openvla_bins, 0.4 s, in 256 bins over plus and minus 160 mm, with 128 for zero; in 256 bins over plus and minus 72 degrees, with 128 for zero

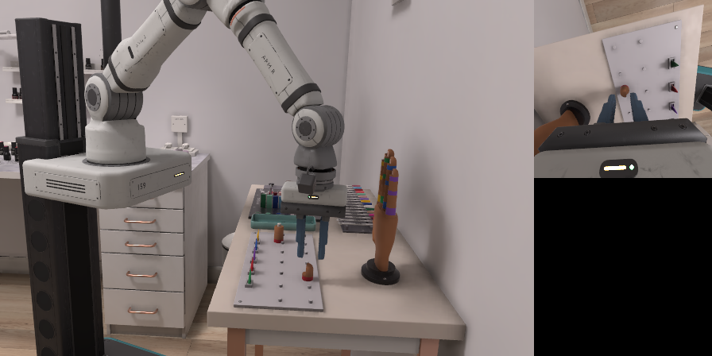R 80 131 813, -3 97 23, -98 -7 16, 26. Base. Camera 361, 3 -97 -22

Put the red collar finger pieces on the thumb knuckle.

127 144 132 128 128 128 60 128 128 128
